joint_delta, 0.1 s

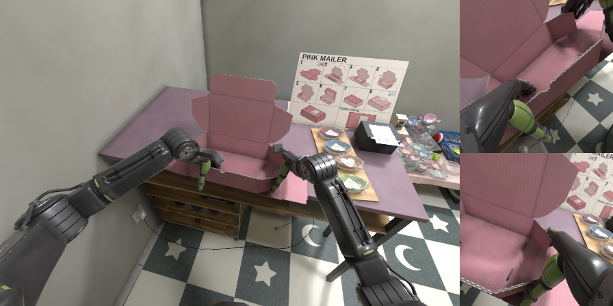R joints 23 16 -20 101 17 -75 47, 526 -129 830, 10 39 -91, 97 -25 0, 96, tips 15 -30 111, 21 125 110, 4 108 123, -13 114 118, -27 108 100. L joints 50 30 -58 92 46 -72 29, 505 95 824, -14 0 -99, -91 39 13, 96, tips 15 9 124, 21 -103 125, 4 -102 124, -12 -104 121, -27 -99 105. Torso joints 394. Base. Head 3 46. Camera 69 4 1369, 71 4 -70, 5 -100 0

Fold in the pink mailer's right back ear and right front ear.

R507488499484500512502500t500501501i500499500m500500500r500500500l499503498 L499486490456527490478500t500500500i500500500m501483500r500500500l499498498 B500500500
